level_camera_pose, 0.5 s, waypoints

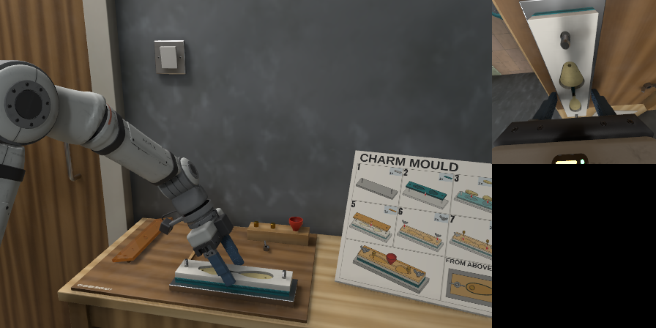R -28 444 746, 50 86 -11, 21 0 98, 66. Base. Camera 498, 0 28 96, 100 0 0
R493611437550586489521500598066 B500500500

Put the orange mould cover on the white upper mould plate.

R491606439549587492515501599072
